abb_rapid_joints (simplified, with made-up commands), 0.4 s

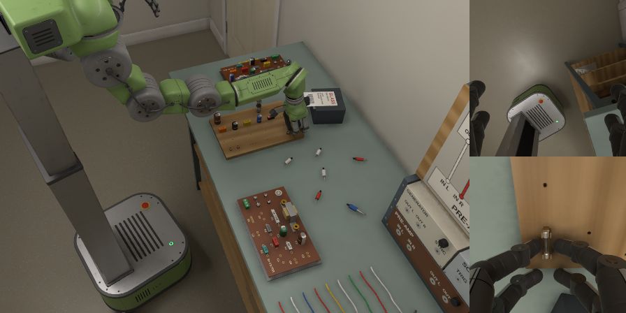R joints 13 23 37 31 30 -99 -57, 641 -327 32, 15 -4 -99, 27 96 0, 10, tips 18 -13 147, 18 14 147, -18 14 147, -18 -14 147. L joints 35 -12 97 25 125 141 -126, 441 447 190, 0 0 -100, 80 -60 0, 126, tips 18 74 147, 18 -74 147, -18 -74 147, -18 74 147. Torso joints 793. Base. Camera -131 -1034 1124, 37 52 -77, 81 -58 -1
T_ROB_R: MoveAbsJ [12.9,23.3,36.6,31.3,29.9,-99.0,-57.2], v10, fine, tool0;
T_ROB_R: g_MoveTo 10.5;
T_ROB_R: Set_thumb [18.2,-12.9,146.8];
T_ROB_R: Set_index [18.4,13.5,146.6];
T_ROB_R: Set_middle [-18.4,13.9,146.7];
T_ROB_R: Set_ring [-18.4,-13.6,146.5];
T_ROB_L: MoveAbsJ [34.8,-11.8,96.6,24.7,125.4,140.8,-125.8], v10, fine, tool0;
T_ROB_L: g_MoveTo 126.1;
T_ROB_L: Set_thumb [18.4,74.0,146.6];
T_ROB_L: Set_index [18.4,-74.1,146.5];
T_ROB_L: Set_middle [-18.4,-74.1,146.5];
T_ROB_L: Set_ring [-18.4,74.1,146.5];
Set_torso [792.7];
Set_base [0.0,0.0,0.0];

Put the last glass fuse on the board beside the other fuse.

T_ROB_R: MoveAbsJ [12.9,23.3,36.4,31.3,29.7,-98.8,-57.3], v10, fine, tool0;
T_ROB_R: g_MoveTo 0.0;
T_ROB_R: Set_thumb [18.2,-4.4,146.9];
T_ROB_R: Set_index [18.4,5.9,146.6];
T_ROB_R: Set_middle [-18.4,6.0,146.8];
T_ROB_R: Set_ring [-18.4,-5.7,146.5];
T_ROB_L: MoveAbsJ [34.7,-11.7,96.5,24.7,125.4,140.8,-125.8], v10, fine, tool0;
